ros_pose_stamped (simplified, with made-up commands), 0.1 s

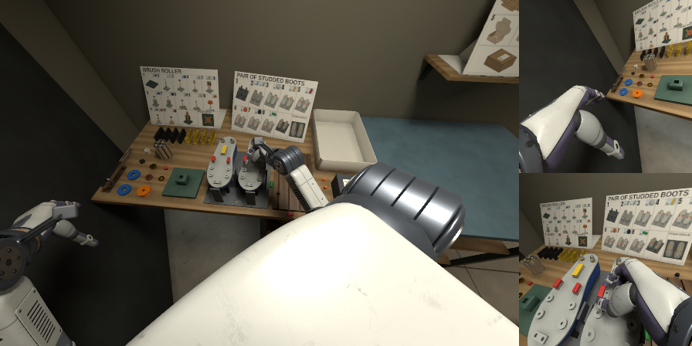R 482 -292 149, 49 48 -73, 70 -71 0, 11, tips 15 30 124, 15 65 125, 6 45 63, -10 42 56, -22 42 51. L 497 197 253, 18 -9 -98, -98 -8 -18, 96, tips 15 12 123, 21 -106 124, 4 -106 125, -13 -107 122, -28 -104 102. Base. Head -40 54. Camera 106 -46 672, 45 -37 -81, -64 -77 0
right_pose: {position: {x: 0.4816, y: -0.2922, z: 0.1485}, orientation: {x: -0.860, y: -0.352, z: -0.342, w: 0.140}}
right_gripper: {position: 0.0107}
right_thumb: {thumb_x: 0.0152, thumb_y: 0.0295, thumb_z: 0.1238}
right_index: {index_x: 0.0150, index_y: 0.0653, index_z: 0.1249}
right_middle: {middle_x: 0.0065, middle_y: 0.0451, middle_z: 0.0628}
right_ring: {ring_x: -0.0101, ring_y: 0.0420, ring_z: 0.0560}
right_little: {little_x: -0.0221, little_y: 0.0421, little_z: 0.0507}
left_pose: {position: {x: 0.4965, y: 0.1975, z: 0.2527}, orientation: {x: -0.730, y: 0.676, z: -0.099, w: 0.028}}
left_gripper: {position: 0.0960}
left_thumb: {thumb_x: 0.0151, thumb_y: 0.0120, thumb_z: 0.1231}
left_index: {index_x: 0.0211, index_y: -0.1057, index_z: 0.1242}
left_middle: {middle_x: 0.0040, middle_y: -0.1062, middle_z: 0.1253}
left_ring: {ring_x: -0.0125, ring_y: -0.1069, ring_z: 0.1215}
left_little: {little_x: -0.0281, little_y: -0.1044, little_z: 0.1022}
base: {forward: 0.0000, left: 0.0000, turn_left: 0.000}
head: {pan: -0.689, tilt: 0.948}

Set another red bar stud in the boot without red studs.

right_pose: {position: {x: 0.4813, y: -0.2927, z: 0.1475}, orientation: {x: -0.860, y: -0.353, z: -0.341, w: 0.139}}
right_gripper: {position: 0.0000}
right_thumb: {thumb_x: 0.0160, thumb_y: 0.0418, thumb_z: 0.1203}
right_index: {index_x: 0.0169, index_y: 0.0528, index_z: 0.1214}
right_middle: {middle_x: 0.0065, middle_y: 0.0444, middle_z: 0.0625}
right_ring: {ring_x: -0.0106, ring_y: 0.0415, ring_z: 0.0567}
right_little: {little_x: -0.0217, little_y: 0.0421, little_z: 0.0505}
left_pose: {position: {x: 0.4967, y: 0.1975, z: 0.2529}, orientation: {x: -0.730, y: 0.676, z: -0.100, w: 0.028}}
